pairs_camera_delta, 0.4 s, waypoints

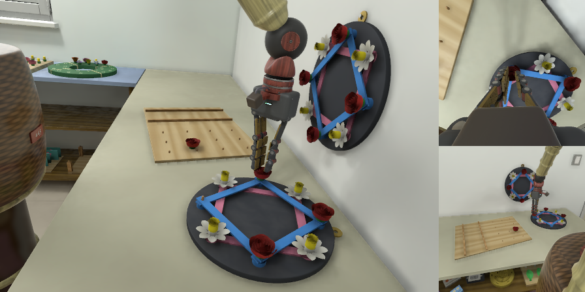R 107 38 658, -9 90 42, 77 33 -55, 17. Base. Camera 1161, 10 -90 -42

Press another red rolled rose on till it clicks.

position x=-6 y=-5 z=+3 rotation rx=-0.1 ry=-0.2 rz=+0.4 grip=-1
